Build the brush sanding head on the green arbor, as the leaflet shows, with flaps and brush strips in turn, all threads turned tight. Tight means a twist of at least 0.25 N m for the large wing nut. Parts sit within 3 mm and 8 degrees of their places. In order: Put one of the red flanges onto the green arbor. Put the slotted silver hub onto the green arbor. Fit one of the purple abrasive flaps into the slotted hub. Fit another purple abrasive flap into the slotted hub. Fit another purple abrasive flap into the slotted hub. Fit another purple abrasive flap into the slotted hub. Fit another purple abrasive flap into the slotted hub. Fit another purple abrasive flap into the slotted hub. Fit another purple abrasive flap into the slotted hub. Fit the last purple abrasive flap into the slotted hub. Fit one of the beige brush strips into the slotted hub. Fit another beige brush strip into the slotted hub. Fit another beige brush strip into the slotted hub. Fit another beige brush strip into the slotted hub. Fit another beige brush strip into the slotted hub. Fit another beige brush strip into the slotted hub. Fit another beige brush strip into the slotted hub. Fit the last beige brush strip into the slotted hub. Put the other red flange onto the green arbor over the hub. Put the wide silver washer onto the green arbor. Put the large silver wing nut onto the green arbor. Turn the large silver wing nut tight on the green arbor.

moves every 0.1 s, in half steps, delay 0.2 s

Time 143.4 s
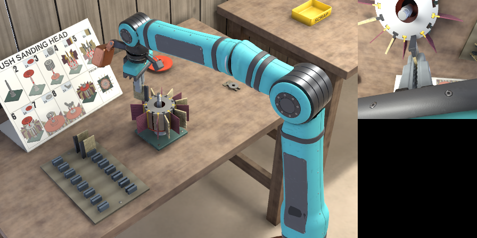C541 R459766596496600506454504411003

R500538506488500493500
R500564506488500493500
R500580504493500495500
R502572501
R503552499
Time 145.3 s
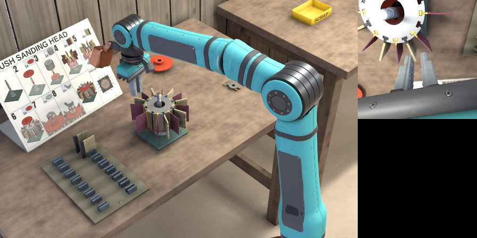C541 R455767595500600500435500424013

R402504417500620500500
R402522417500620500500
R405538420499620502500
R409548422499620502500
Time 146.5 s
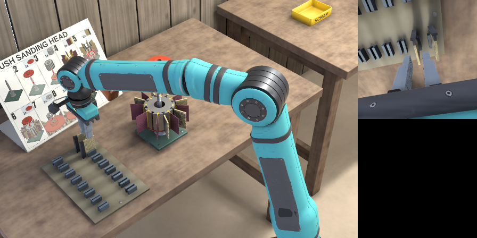C541 R418785564500600500435500576018

hold
hold
R503524499
R503548499500502500500
R503556499
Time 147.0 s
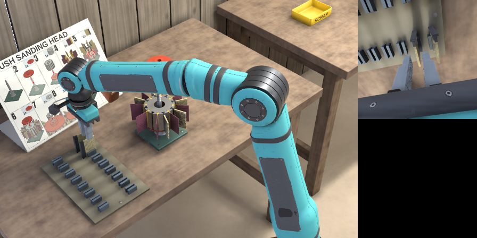C541 R418785564500600500435500576018

R502542501
R503520499
R503506499500500500481
hold
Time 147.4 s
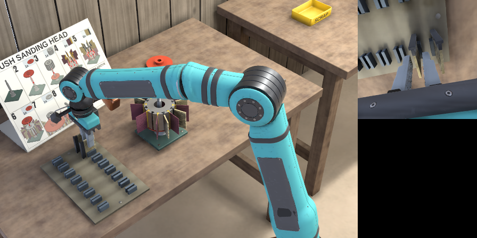C541 R418794564500600500436500577018

hold
hold
R502492501
R502468501500498500500
R504438502500492500500
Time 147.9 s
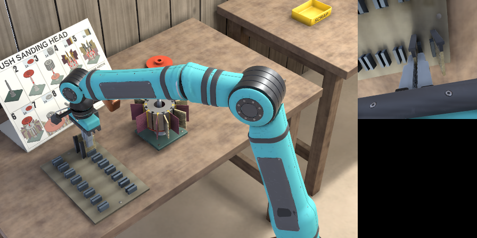C541 R418795564500600500436500577003

R510406502501458498500
R517392505502420494500
R530392512503384493500
R540400519506370492500
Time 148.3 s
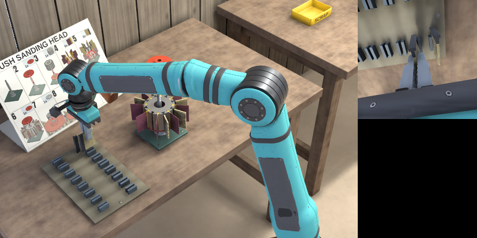C541 R418785564501600500427501569003

R555412525507364492500
R562422528509366493500
R571434533511366494500
R574444537510368496500
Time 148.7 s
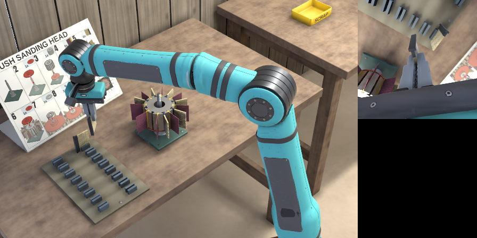C541 R425769567504600505400504502003

R578456536512370498500
R578464536510374502500
R579472534509378504500
R577480534509382504500
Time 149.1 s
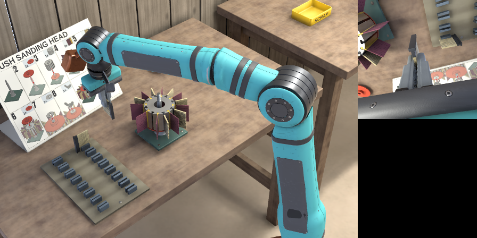C541 R437760573499599513427508432003

R578488532508384506500
R580496533508386507500
R580504533506394507500
R563516526502424505500
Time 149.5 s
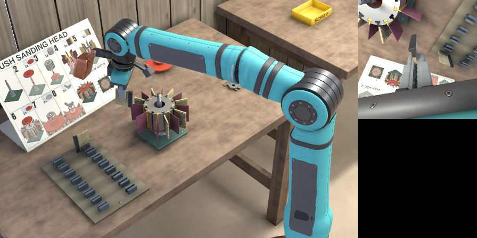C541 R449757579487598513486512402003

R543524517501456503500
R520522508
hold
hold
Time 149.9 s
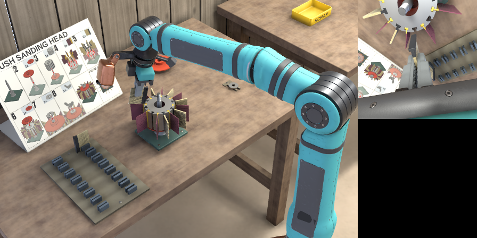C541 R459760583479597508527513405003

hold
R503510499
R503520499
R505522498499502497500
R505514498499500493500
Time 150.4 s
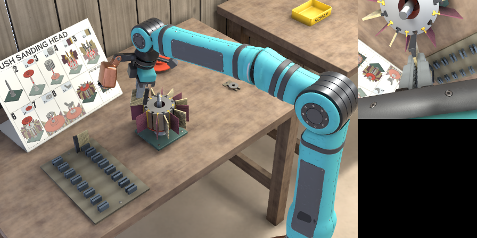C541 R459761583479598508528513405003

R501510498493500480500
R495512502488500471500
R492512503489500474500
hold
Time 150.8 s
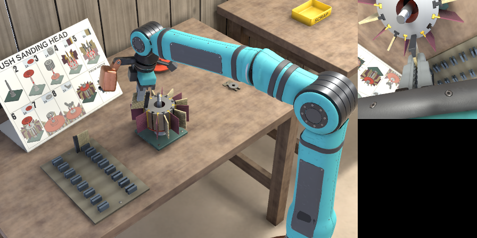C541 R460764583482598507529512405003

R503500499498500495500
hold
hold
hold
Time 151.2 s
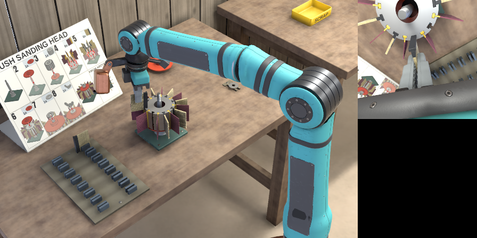C541 R458766583494600502530504405003

R499516502497500490500
R497538503497498486500
R497566503495498485500
R500580500
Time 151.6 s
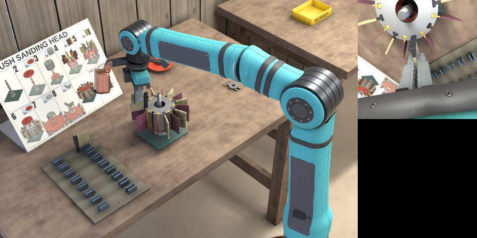C541 R458766583494600502530504405003

R503568499499498497500
R503552497
R503530499
R503516499500500500510
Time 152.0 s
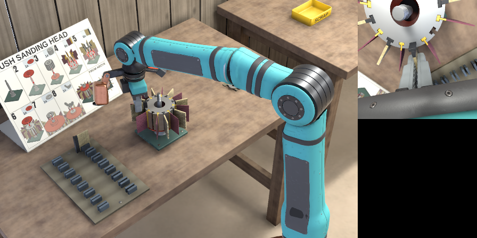C541 R458778584500600500531500405003

hold
hold
hold
hold
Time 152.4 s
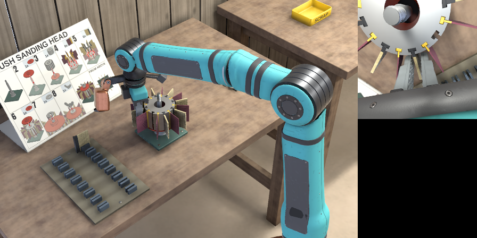C541 R458782584501600500531500405013

hold
R502470501
R498446499
R479434494500496500500
R452448485500490500500
R407474473500478500500
R371498462500468500505
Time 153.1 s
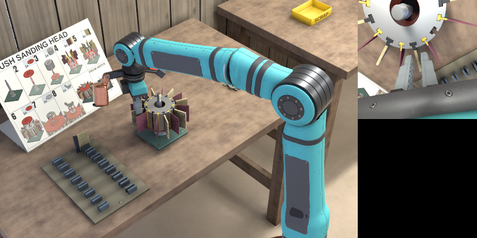C541 R457776583500600500531500405013

R346518454500460500500
R338530451500456500500
R346540454499458502500
R363548459499464502500
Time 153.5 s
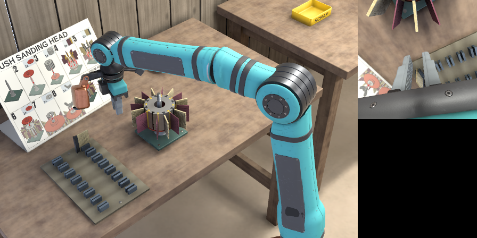C541 R439774578501600500546500411018

R404548471499476502500
R445544482
R479526494
hold
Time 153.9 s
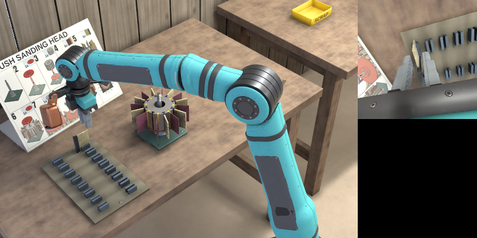C541 R415782572501600500564499423018

R500502500
hold
hold
hold
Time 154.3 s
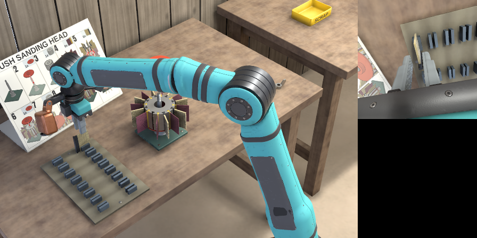C541 R412785571501600500565500424018

R504524500
R504548500
R504556500
R503544499
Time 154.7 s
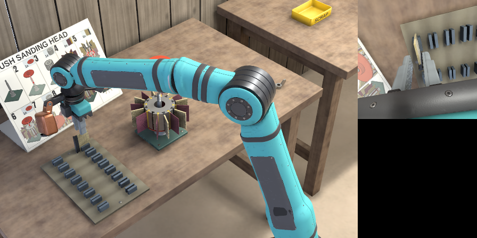C541 R412787571500600500565500424018

hold
R503508499499500502482
hold
hold
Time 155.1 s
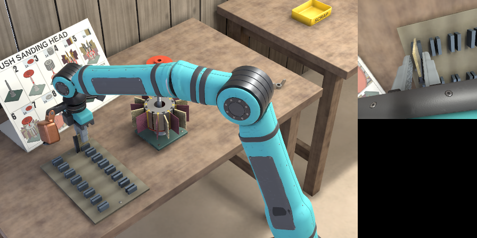C541 R412794571501600500565500424015

R503498499
R503492499
R503466499
R504434500500508500500
R511396500502542496500
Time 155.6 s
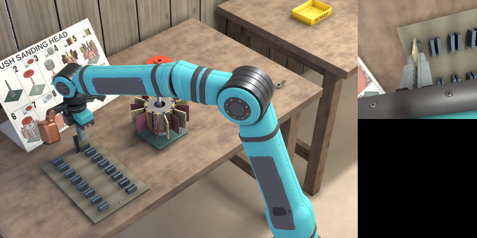C541 R412795571500600500565500424003

R520376499500582494500
R537368500497616490500
R554372500496632490500
R575386502493638491500
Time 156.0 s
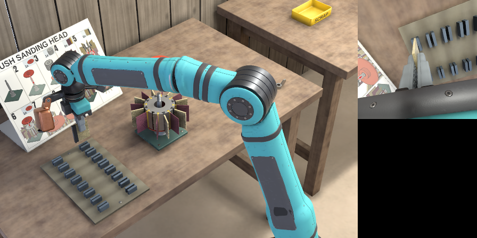C541 R413781571502600500549499413003

R590400502492642493500
R604418504490642494500
R614432501489642495500
R621452504488640497500
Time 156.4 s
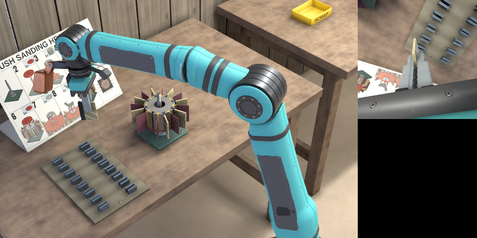C541 R423762571504600493474495404003

R627468507489640500500
R629486507490640503500
R628500509490638503500
R622520509491630505500
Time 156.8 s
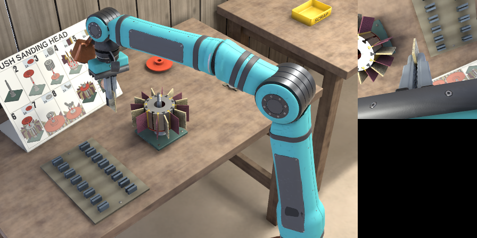C541 R442753572497599485412490454003

R608536510493614506500
R578546506498580504500
R546544504499544502500
R519530501
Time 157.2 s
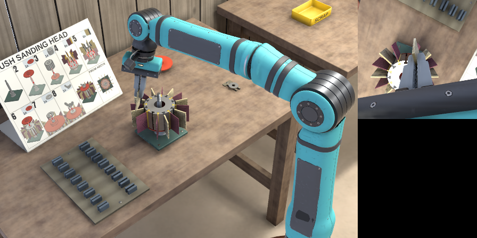C541 R463755573483598487405487529003

hold
hold
hold
R501498498
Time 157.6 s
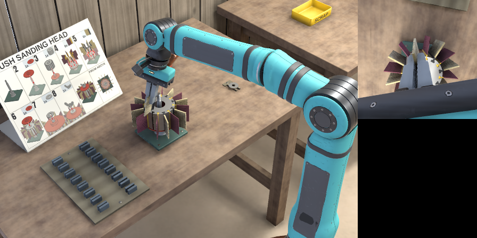C541 R468761574480597491413486547003

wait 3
R501498498
hold
hold
R501498503496500494500
R500498506490500487500
R500500511485498483500
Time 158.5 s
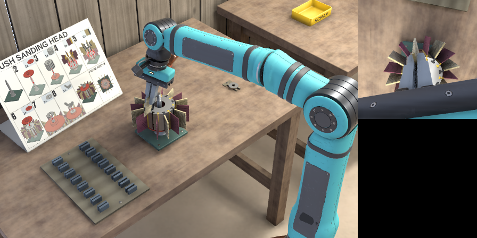C541 R468761574480598491413486547003

R499502513483498482500
R501502509
R502500505494500493500
hold
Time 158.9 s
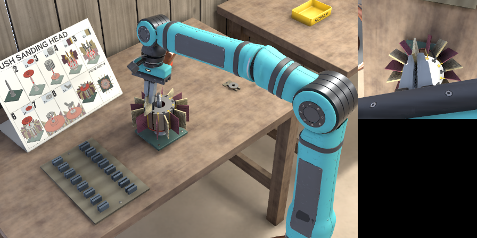C541 R468762576489598483412498547003

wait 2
R501498498
R501500498
R501502498
R503506499
R503506499
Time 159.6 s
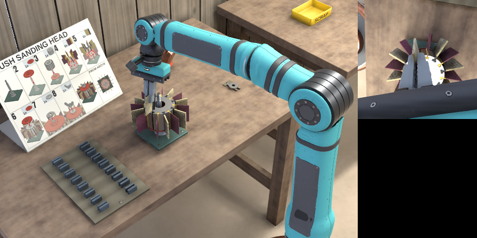C541 R468762576490598481412500547003

R503506499
R503506499
R501506498
R501506498
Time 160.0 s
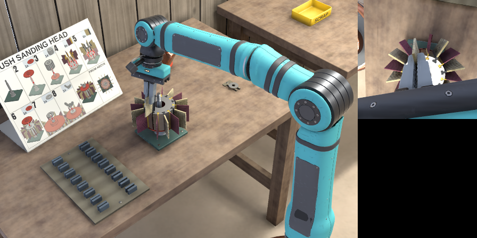C541 R468763576490598481412500547003

R503498499
hold
hold
hold
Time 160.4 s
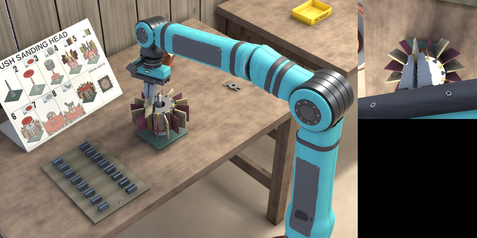C541 R468764576490598482412500547003

R501498498
hold
R501498498499500502500
R505494498503500508500
R506494496507500516500
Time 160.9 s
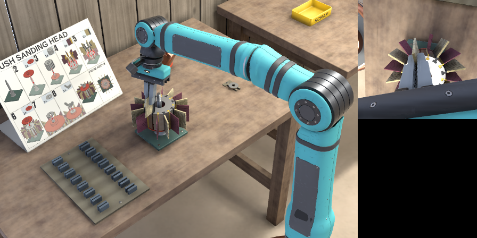C541 R468764576491598482412500547003

R506494490511502520500
R503496486511502520500
R502502490509502515500
R502506494
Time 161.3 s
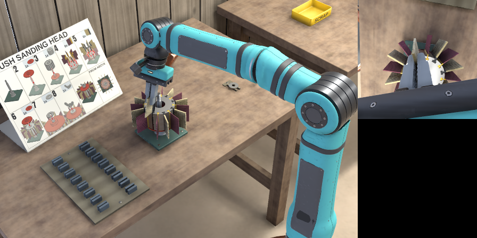C541 R468763575483597485412492547003

R504508500502500501500
R504504500503500493500
R498508499508500480500
R493512497512500470500
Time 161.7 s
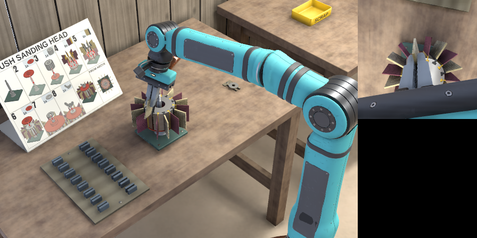C541 R469764574478597488413486547003

R493512497511500474500
hold
hold
hold
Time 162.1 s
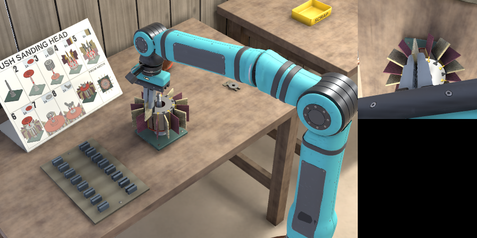C541 R467766574492599494412496546003

R501518498503500493500
R498540495507498488500
R498566495507498488500
R499582497
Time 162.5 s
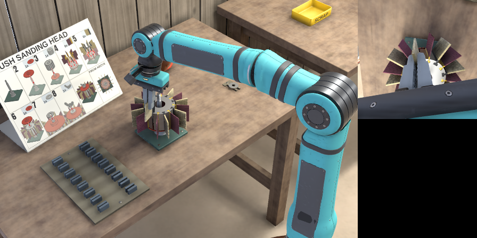C541 R467766574493600494412496546003

R501582498
R503558499
R503532499
R503516499500498500510
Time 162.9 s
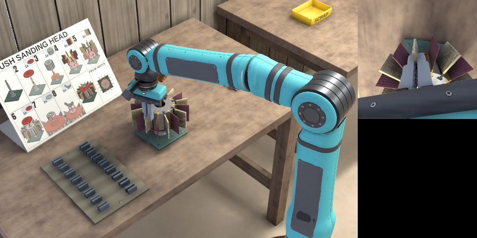C541 R467778573499600497411500546003

hold
hold
hold
hold
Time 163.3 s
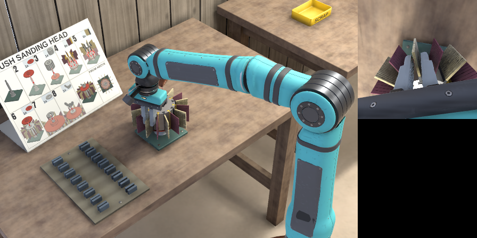C541 R467782573499600497411500545013

hold
R502464501
R502430505
R502394527
R505384556
R506398602
R509424637500500500539
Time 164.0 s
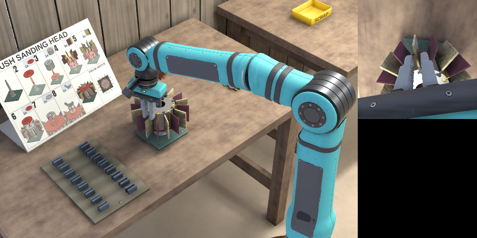C541 R467774574498600497411500545013

R509456663
R510480677
R510498681503500499500
R510510681
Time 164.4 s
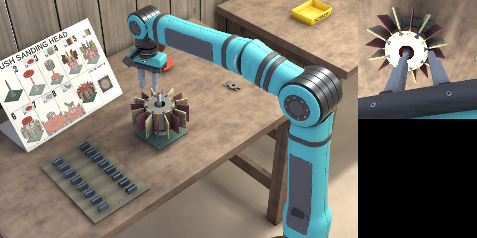C541 R468759594498600497411500545045

R511522679
R509530679503500499500
R510540677
R510548677
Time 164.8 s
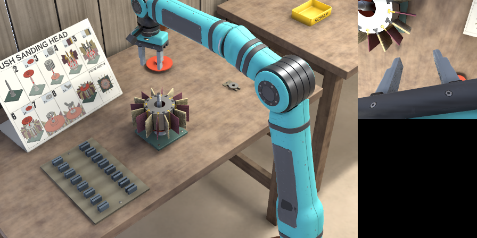C541 R469760620499600497411500545052

R509556672503500499500
R510564671
R508574665504500500500
R509586657
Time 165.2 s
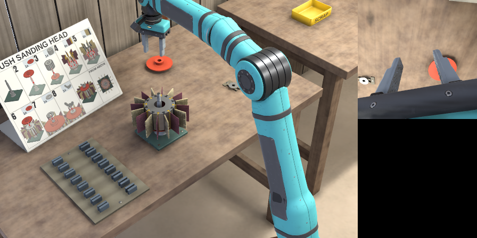C541 R470767653499600498411500545052

R507602635
R507610609503500499500
R503598566
R502574533
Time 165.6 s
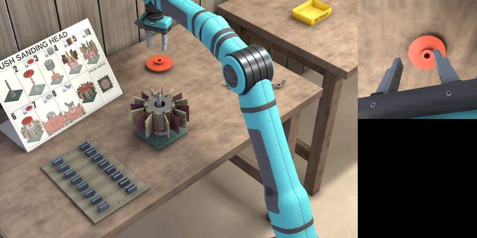C541 R472781679499600499411500545052

R501540509
R502518501
hold
R501500498
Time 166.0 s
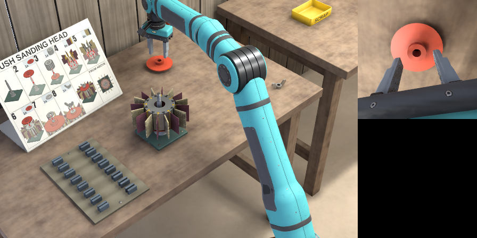C541 R472795688500600499411500545052

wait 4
R499496497
hold
hold
R499518497
R502536496
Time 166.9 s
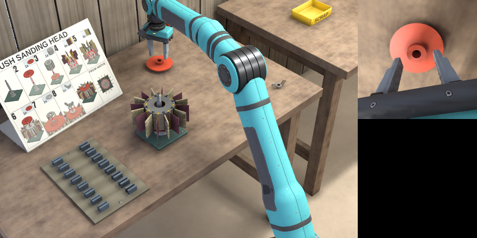C541 R472796688500600500411500545052

R502544496
R502532496
R501514498
R501504498500500500460
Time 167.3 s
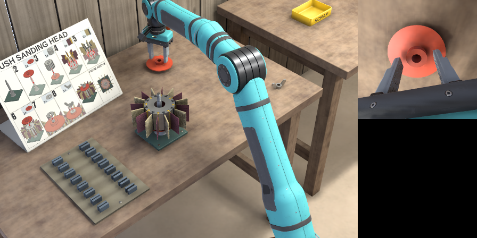C541 R472799688500600500411500545052

R501500498501500498460
R501498498501500498460
R501498498500500500490
R501494498500500500490
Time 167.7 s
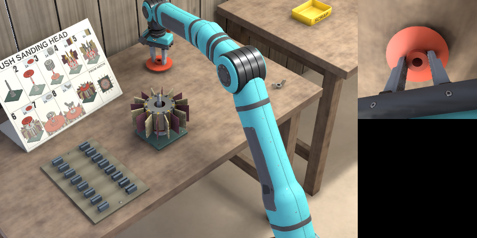C541 R472803688500600500411500545034

R500470496500500500490
R501442487
R500412457
R502396421
